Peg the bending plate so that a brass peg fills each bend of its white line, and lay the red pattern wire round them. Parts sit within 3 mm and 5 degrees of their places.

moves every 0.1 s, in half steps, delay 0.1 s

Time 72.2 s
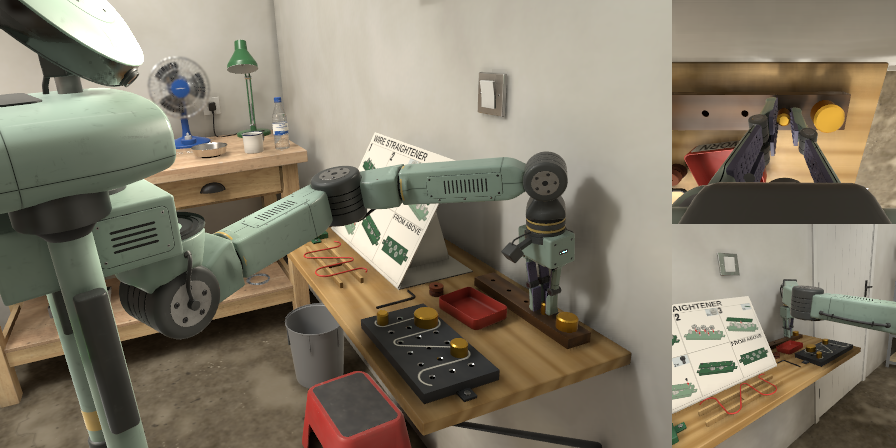C520 R589623462510599504536500407014e497573483

R462434490
R431456484
R407482479
R399498476
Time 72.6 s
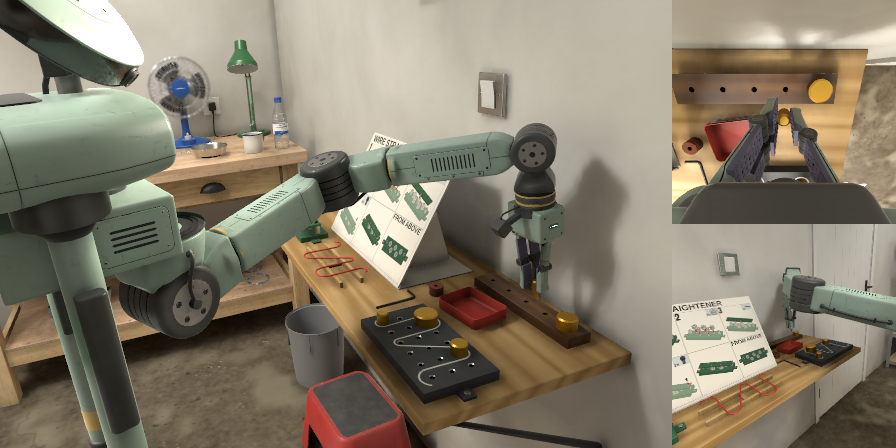C520 R581611460511599504535500407014e491567487

R399500476
R395502474
R397500476e438506537
R397500474e438506533
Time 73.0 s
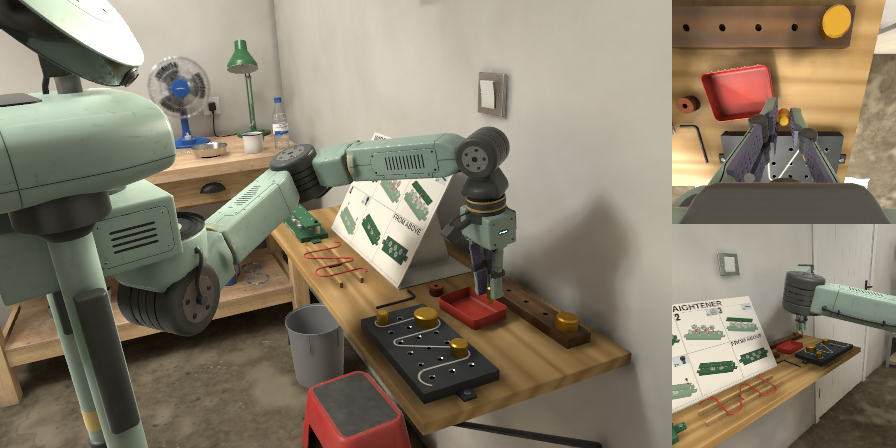C520 R559611454511599505536500407014e476565497

R397502474
R397502474
R399502476
R407516477498500502500
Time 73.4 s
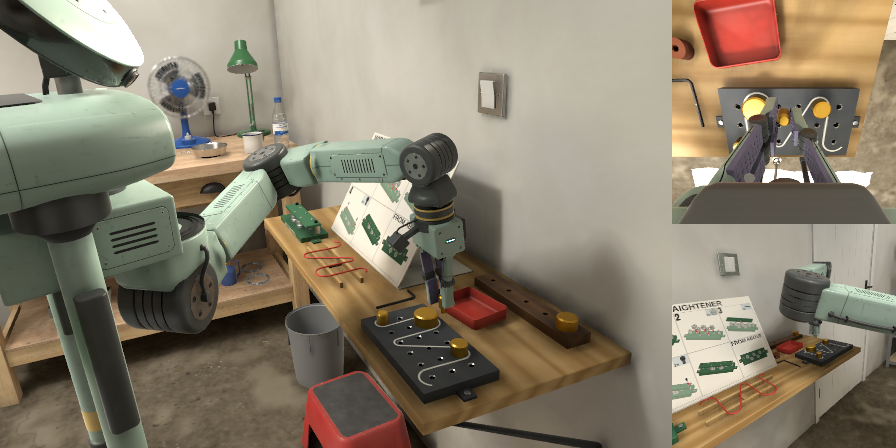C520 R537611449511599505536500407014e462566504

R421530482
R453538489
R480538495
R496526498
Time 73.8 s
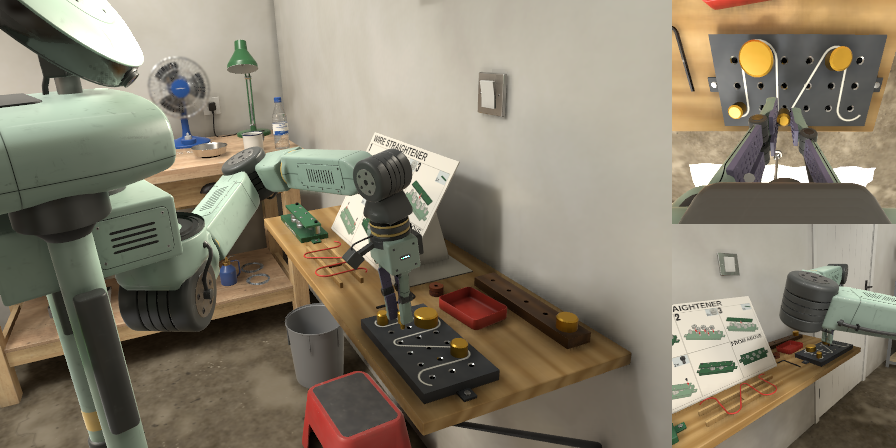C520 R521616445511599504536500407014e452568507

hold
hold
hold
R500502500
R502508498
